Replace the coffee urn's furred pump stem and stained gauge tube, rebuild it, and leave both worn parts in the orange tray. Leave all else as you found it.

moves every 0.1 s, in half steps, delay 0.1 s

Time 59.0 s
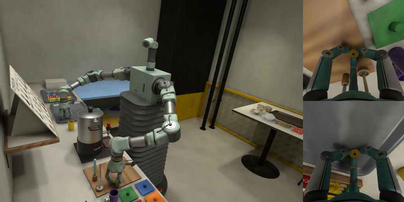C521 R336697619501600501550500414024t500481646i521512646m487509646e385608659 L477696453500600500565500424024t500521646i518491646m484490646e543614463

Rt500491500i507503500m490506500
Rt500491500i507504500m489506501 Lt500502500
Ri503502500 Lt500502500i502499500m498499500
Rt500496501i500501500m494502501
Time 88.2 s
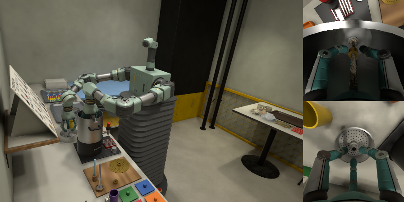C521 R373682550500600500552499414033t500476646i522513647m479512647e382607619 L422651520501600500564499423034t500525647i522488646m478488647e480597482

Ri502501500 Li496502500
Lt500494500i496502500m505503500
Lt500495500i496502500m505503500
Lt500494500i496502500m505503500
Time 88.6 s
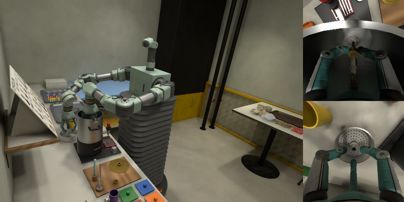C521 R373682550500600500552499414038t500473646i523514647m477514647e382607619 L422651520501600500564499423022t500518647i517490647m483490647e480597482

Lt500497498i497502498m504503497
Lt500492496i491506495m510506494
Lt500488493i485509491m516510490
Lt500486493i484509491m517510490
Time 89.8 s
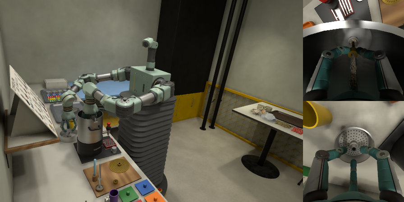C521 R373682550500600500552499414038t500473646i523514647m477514647e382607619 L422651520501600500564499423019t500516646i516491646m485491646e480597482

R502488500 L502462500
R502472500 L502438500
R502442500500496500500 L502418502
R502404500500490500500 L504406502
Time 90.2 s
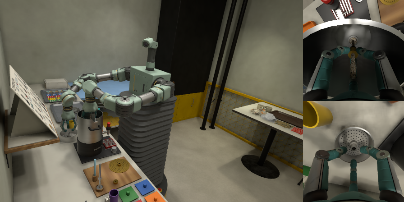C521 R373680550500600500552499414038t500473646i523514647m477514647e381605619 L421645520501600499564499423019t500516646i516491646m485491646e479592481

R504370502500480500500 L504402502i484507492m516511490
R504342500500464500500 L504400500
R506328502500454500500 L513406493
R508320499500446500500 L530416480
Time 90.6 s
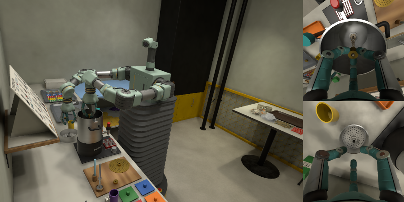C521 R373660550500600499562499422038t500473646i523514647m477514647e379591620 L421629520501600499564499423019t500516646i516491646m484491646e479581481

R524322500500444500500 L561438459
R550330500500442500500 L591462435
R588354499500442500500 L618482415
R624386498502440500500 L635492403
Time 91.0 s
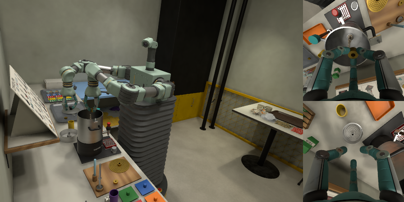C521 R377632550500600499583499445038t500473646i523514647m477514647e380573621 L431620513500600499564499423019t500516646i515491646m484491646e491576473

R652422500502442500500 L641496399
R669452501502446500500 L642498399
R671472501500454500500 L641502399500498500500
R665482501500468500500 L641506399
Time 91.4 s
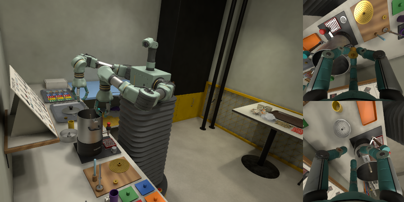C521 R401619550500600500597500474038t500473646i523514647m477514647e382566616 L453620496500600500564500423019t500516646i515491646m484491646e516576462

R639488503500480500500 L639518401
R605492504 L637534403
R566494503 L629556410
L618580417
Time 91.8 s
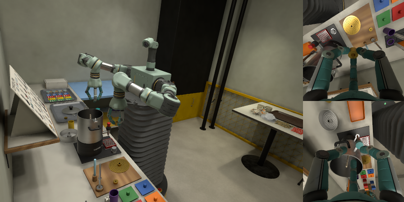C521 R422618550499600500599501485038t500473646i523514647m477514647e384565607 L475624480500600500565500424019t500516646i515491646m484491646e544580459

R512498503 L599606430
R502498504500500498500 L580628444
L561646459
L542656473
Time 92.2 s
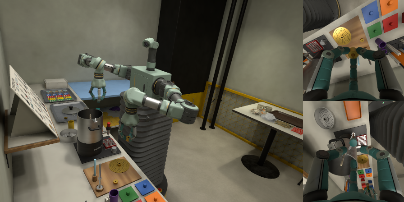C521 R425617550500600500599500486038t500473646i523514647m477514647e384565607 L491641468500600500565500424019t500516646i515491646m484491646e562589462

L527664486500498500500
L514668495
L508666499
L502656504
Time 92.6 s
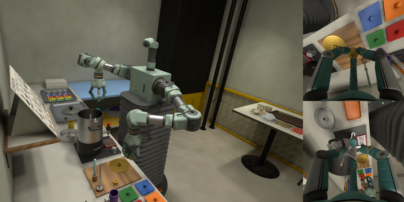C521 R425617550500600500599500486038t500473646i523514647m477514647e384566607 L496668465500600501565500424019t500516646i515491646m484491646e564599463

L502634504
L500604504
R500498504 L500572504
L500544504
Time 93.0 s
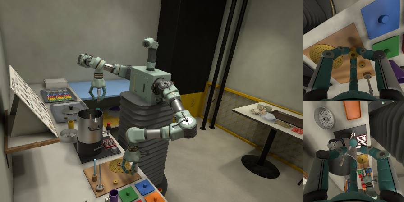C521 R425617549500600500599500486038t500473646i523514647m477514647e384566607 L496690465500600501565500424019t500516646i515491646m484491646e562608464

L500526502
hold
L500502502
hold
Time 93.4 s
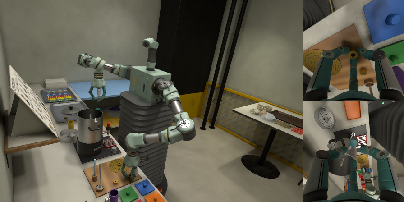C521 R425617550500600500599500486038t500473646i523514647m477514647e384566607 L496695465500600500565500424019t500516646i515491646m484491646e561610465

hold
hold
hold
R498498504
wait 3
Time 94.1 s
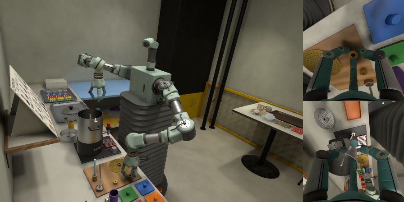C521 R425618550500600500599500486038t500473646i523514647m477514647e384566607 L496695465500600500565500424019t500516646i515491646m484491646e561610465

hold
R500510504 Lt500494497i492503497m509505496
R502524504 Lt500501500i499500500m501500500
R502548506 Lt500502500i501499500m499499500
R500568506500502500500 L500496502t500503500i502499500m498499500
R500578506 L500484502t500503500i503498500m497498500
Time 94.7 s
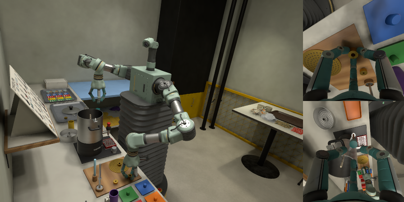C521 R425622550500600500599500486038t500473646i523514647m477514647e383570607 L496695465500600500565500424023t500519647i517490646m483490647e561610465

R500574504 L500464502t500506500i506497500m495497500
R500558504 L500428502t500506500
R502540504 L500392502i503499500
R500522504 L500360502
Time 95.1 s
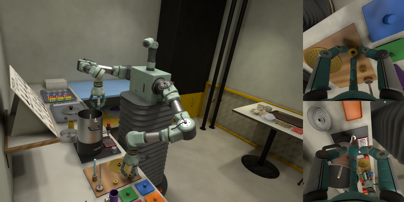C521 R425634550500600500599500485037t500473646i523514647m478514646e382577606 L496689465500600500565500424034t500525647i522487646m478487647e563606464

L494342498
Rm497499501 L477338488e485432485
L456346471e456436481
Rm496499501 L424374450e424454478
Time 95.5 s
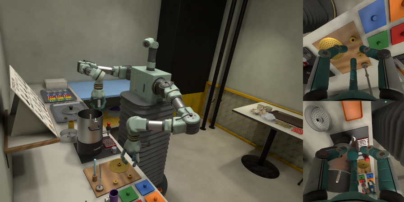C521 R425636550500600500599500485037t500473646i523514647m479514646e382578606 L494664464500600500565500424036t500526646i522487646m478487647e563596462

L396406430e390464477
Rm496498500 L375446416e366480480
Rm495498500 L367474410
L375490416
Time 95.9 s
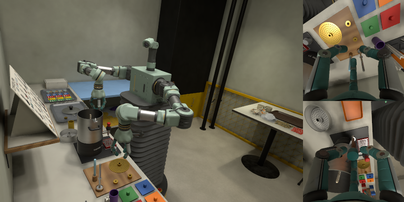C521 R425636550500600500599500485037t500473646i523514647m478515647e382578606 L478650452500600501565500424036t500526646i522487646m477487647e544591459

R500498500 L392502428
Rm494497501 L426514450
Rm493497501 L458524471
L483522487
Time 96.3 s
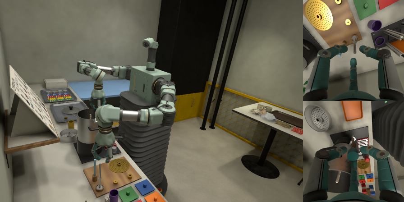C521 R425636550500600500599500486037t500473646i523514647m478514646e382578606 L461650441500600501565501424036t500526646i522487646m477487647e528591459

hold
Rm493497501
hold
hold
